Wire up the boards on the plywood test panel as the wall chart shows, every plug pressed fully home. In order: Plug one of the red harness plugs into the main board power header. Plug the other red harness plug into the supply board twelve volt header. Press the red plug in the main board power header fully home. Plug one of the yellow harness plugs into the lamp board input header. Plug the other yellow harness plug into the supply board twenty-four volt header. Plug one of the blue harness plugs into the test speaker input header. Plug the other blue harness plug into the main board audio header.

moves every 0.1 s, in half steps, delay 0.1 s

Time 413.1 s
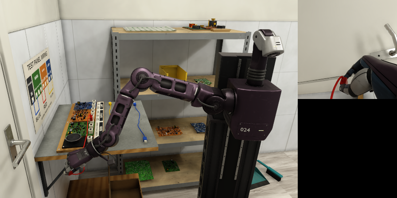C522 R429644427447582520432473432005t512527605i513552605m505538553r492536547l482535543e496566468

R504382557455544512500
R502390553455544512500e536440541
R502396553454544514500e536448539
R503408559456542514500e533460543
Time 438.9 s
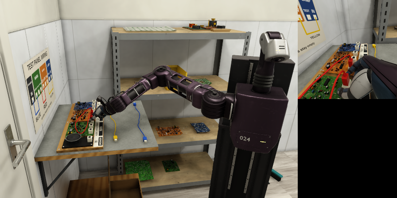C522 R432629505427567489489503599019t513518604i513561605m506537561r492534552l482534547e521576518

R538474504t500498500i500501500
R551458507r500500502l500500501
R552442507l500500501
R544430506r500500502
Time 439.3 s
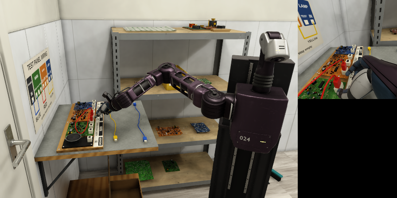C522 R440622507427567490489503599021t513516604i513563605m505536562r492534554l482533548e527573522

R531434502l501499502
R520446501
R511466500
R506482498
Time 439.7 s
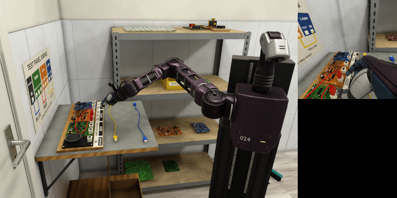C522 R446610508427567490489503599021t513516604i513563605m505536562r492534555l482532550e535567525

hold
hold
hold
B500500496
B500500486
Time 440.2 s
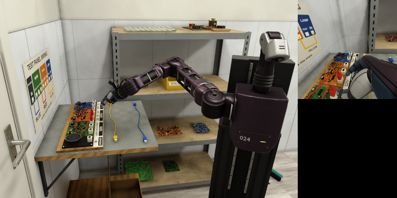C522 R446609508427567490489503599021t513516604i513563605m505536562r492534555l482532550e536566525

B499500472
R502500499 B499500458
B499500445
B499501435
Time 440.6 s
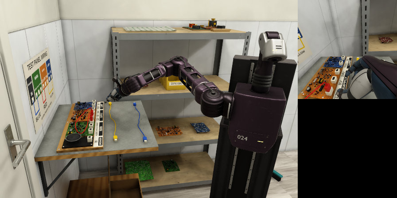C522 R451609523426567496498503600021t513516604i513563605m505536562r492534555l482532550e541566531

B498501428
B498501425
B498500425
B498500428
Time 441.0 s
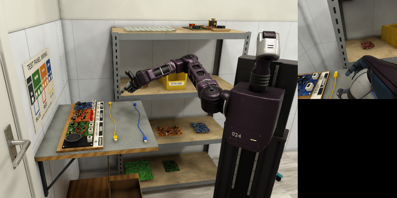C522 R468609557427567512519503598021t513516604i513563605m505536562r492534555l482532550e557566545

B498500436
B499501445
B499501457
B499500471
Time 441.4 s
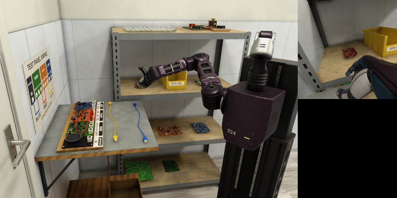C522 R488609581430567525536503593021t513516604i513563605m505536562r492534555l482532550e574566554

B500500486
hold
hold
hold
